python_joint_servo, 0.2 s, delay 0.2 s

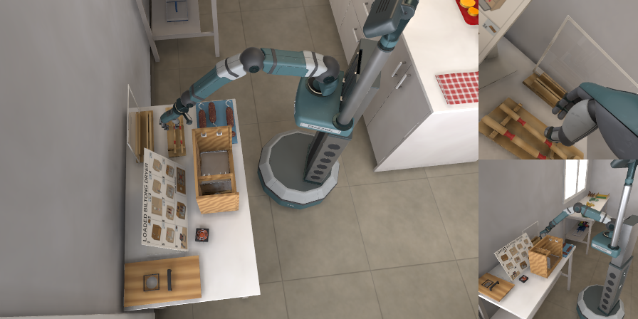R joints -20 65 70 8 3, 724 266 897, -1 3 -100, 95 31 0, 27, tips 15 26 124, 21 68 126, 4 68 125. Torso joints 736. Base. Camera 221 1010 2426, 8 -39 -92, -97 -23 1
arm.servo_j([-0.357, 1.136, 1.219, 0.141, 0.053])
arm.gripper.move(0.027)
arm.move_thumb(0.015, 0.026, 0.124)
arm.move_index(0.021, 0.068, 0.126)
arm.move_middle(0.004, 0.068, 0.125)
torso.move(0.736)
base.move(0.000, 0.000, 0.000)

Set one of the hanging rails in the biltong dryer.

arm.servo_j([-0.357, 1.170, 1.205, 0.116, 0.054])
base.move(0.000, 0.000, -0.001)
